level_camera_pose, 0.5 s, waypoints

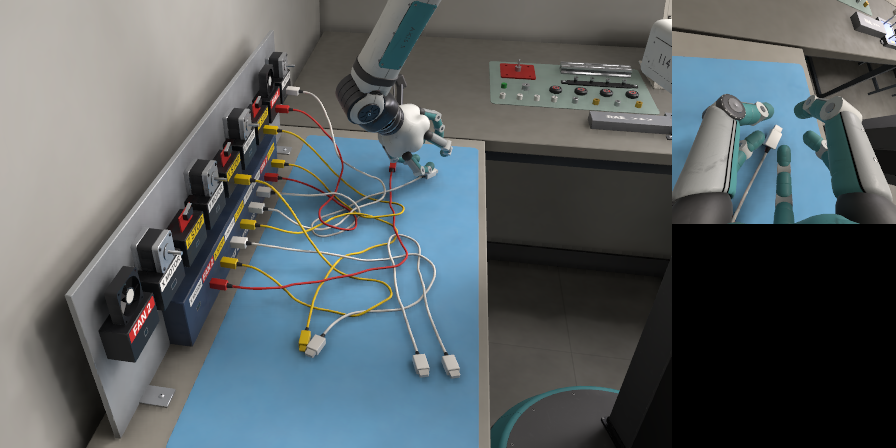R 180 631 1116, 57 67 47, 45 23 -87, 49, tips 0 -32 146, 31 -10 147, 19 26 147, -19 26 147, -31 -10 147. Camera 688, -1 59 81, 100 1 0
R545658529557567547545523413049t500500500i500500500m500500500r500500500l500500500

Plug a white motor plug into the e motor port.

R546662528558567547544523413049r500501500
